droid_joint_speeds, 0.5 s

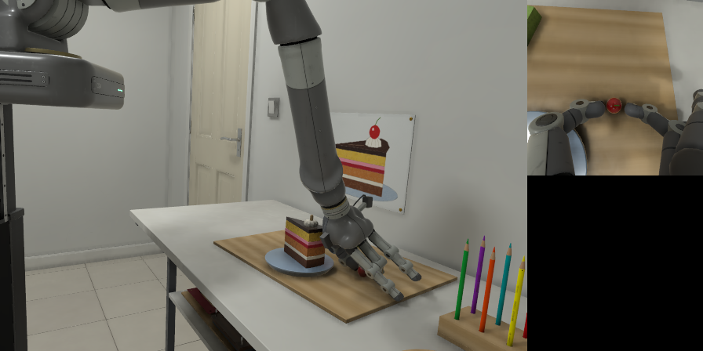R joints 8 74 15 91 1 -14 61, 723 100 23, 48 20 -85, 46 -89 5, 30, tips 0 -28 158, 30 125 157, 0 25 160, -30 123 158. Torso joints 942. Base. Camera 403 -747 365, 8 99 -15, 100 -8 6

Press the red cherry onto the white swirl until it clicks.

[0.00, 0.00, 0.00, 0.00, 0.00, 0.00, 0.00, 0.89, 0.000, 0.009, 0.000, 0.000, 0.000, 0.000, 0.000, -0.015, 0.000, 0.000, 0.000, 0.000, 0.000, 0.000, 0.000, 0.000]
